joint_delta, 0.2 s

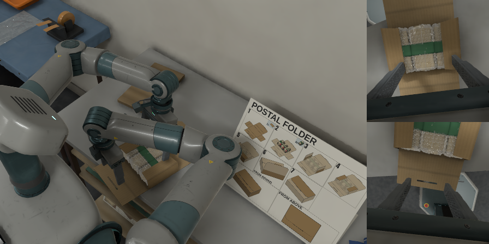R joints 77 -12 -90 116 -105 98 -49, 316 181 71, 6 5 -100, -9 -99 -6, 80. L joints 75 39 -82 114 90 -98 -110, 486 175 59, -20 3 -98, 9 100 1, 114. Torso joints 630. Base. Camera -34 -535 1167, 45 49 -75, 73 -69 -1

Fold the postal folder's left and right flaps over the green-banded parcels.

R469467450485499484528500 L495502499496499505493514 B500500500
